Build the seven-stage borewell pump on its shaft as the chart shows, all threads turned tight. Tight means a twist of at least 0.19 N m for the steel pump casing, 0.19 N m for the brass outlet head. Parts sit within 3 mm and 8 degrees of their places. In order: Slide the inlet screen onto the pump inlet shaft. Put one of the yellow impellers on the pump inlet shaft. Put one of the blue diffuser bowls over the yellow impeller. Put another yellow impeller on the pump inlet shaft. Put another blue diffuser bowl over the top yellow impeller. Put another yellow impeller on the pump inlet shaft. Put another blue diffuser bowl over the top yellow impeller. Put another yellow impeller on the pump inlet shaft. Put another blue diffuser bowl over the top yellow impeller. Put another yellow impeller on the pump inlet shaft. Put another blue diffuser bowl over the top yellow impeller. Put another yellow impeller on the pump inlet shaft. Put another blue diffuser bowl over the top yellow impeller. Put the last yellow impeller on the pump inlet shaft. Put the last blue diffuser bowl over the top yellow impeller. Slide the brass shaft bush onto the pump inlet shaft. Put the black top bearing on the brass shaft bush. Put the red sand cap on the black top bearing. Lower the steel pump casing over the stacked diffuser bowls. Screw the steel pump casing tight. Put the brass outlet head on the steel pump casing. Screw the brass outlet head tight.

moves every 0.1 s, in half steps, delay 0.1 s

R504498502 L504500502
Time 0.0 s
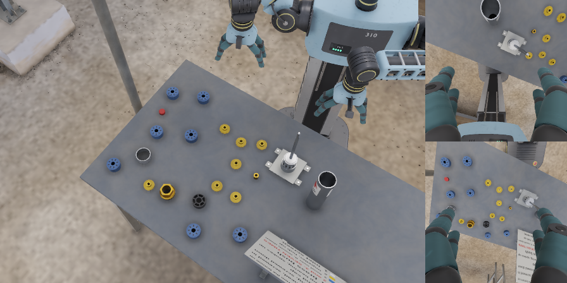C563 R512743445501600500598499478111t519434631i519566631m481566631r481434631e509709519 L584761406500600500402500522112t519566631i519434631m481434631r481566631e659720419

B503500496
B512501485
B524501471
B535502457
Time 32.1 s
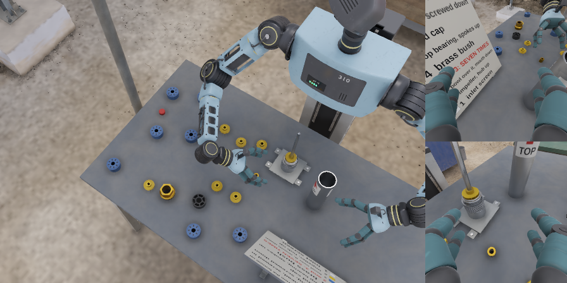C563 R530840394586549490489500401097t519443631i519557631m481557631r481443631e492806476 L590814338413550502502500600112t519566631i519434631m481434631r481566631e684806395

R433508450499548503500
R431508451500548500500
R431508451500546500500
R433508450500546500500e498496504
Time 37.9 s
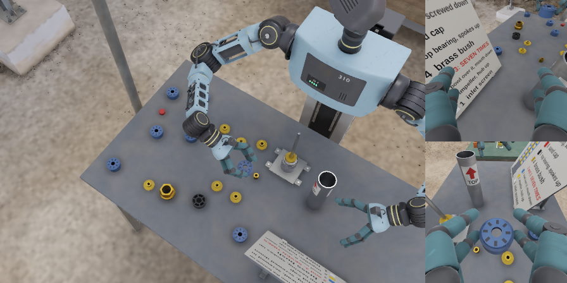C563 R518810387575550457450500413046t519469631i519532631m481533631r481468631e484796486 L590814338413550502502500600112t519566631i519434631m481434631r481566631e684806395

R577430565499452498500
R577430565499452498500
R574432565499452498500
R572434561500454500500
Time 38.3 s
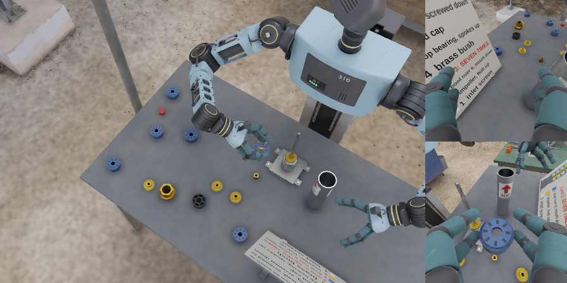C563 R531798398584550478475500403046t519469631i519532631m481533631r481468631e483794483 L590814338413550502502500600112t519566631i519434631m481434631r481566631e684806395

R561444551502462499500
R547454541501470497500
R529472527
R514486515499490498500
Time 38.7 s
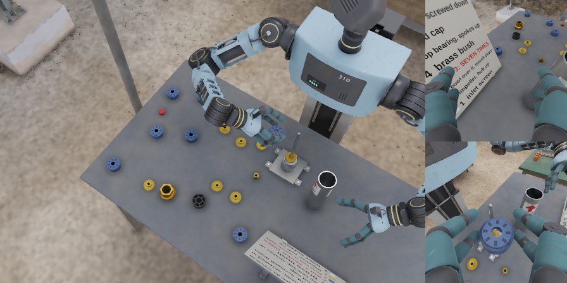C563 R542789407586550498498500400046t519469631i519532631m481533631r481468631e482793477 L590814338413550502502500600112t519566631i519434631m481434631r481566631e684806395

hold
hold
hold
R520500502
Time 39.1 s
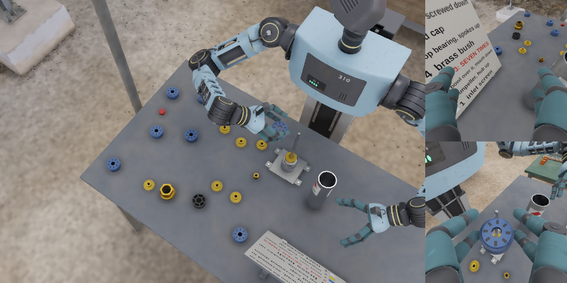C563 R544787409587550502502500400046t519469631i519532631m481534631r481468631e482793475 L590814338413550502502500600112t519566631i519434631m481434631r481566631e684806395

R540500503
R557500504
R563500503
R564500504
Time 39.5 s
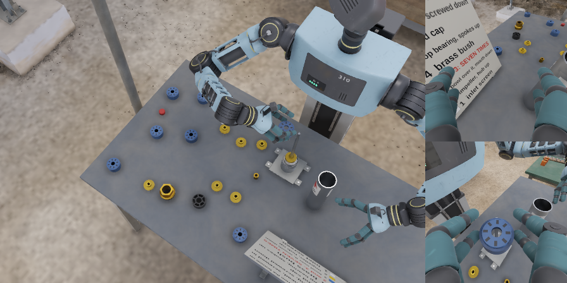C563 R551787409587550502502500400046t519469631i519532631m481534631r481468631e483794474 L590814338413550502502500600112t519566631i519434631m481434631r481566631e684806395

R561502504
R545514504
R528530503
R514540503
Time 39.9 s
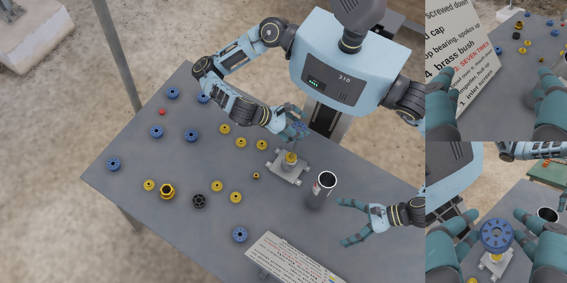C563 R560789409587550502502500400046t519469631i519532631m481534631r481468631e485796470 L590814338413550502502500600112t519566631i519434631m481434631r481566631e684806395

R505546504
R500550504
R499556503
R499568503
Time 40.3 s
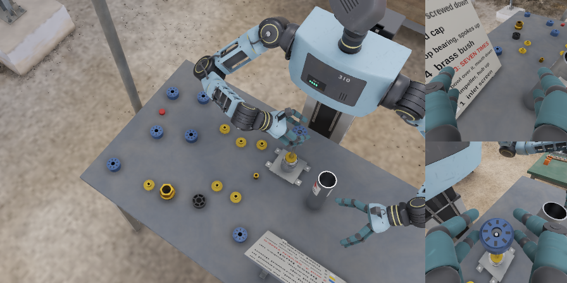C563 R561797410587549502502500400046t519469631i519532631m481534631r481468631e487799473 L590814338413550502502500600112t519566631i519434631m481434631r481566631e684806395

R499580503
R499588503
R499590503
R499590503
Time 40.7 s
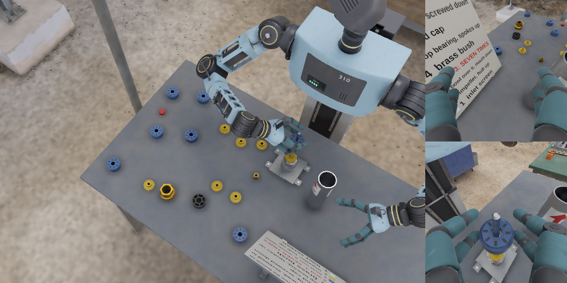C563 R561811409587549502502500400046t519469631i519532631m481534631r481468631e489803478 L590814338413550502502500600112t519566631i519434631m481434631r481566631e684806395

R499590503
R499590503
R501590502
R499586503
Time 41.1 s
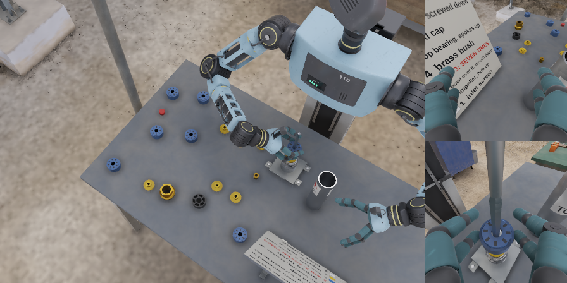C563 R561827409587549502502500400046t519469631i519532631m481534631r481468631e492806481 L590814338413550502502500600112t519566631i519434631m481434631r481566631e684806395

R500578504
R499560503
R501540502
hold
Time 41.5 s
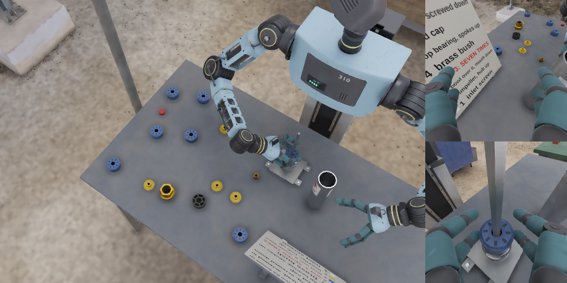C563 R561840410587549502502500400046t519469631i519532631m481534631r481468631e495809483 L590814338413550502502500600112t519566631i519434631m481434631r481566631e684806395

hold
hold
R499500503
hold
hold
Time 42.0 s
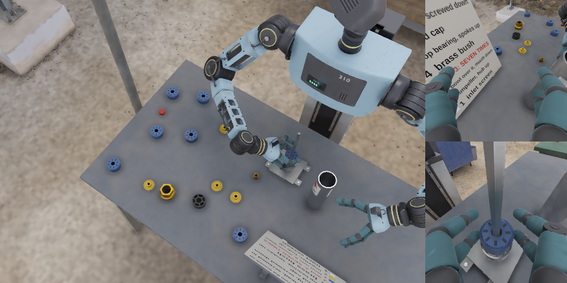C563 R562841409587550502502500400046t519469631i519532631m481534631r481468631e495809483 L590814338413550502502500600112t519566631i519434631m481434631r481566631e684806395

Rt500498500i500502500m500500499r500500499
Rt500493500i500506500m500504500r500495500
Rt500491500i500509500m500507500r500492500
Rt500492500i500508500m500507500r500492500
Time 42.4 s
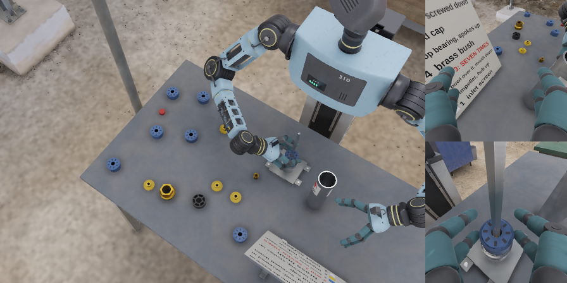C563 R561841410587550502502500400053t519465631i519534631m481535631r481466631e495809483 L590814338413550502502500600112t519566631i519434631m481434631r481566631e684806395

hold
hold
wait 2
R494498502
R484496501
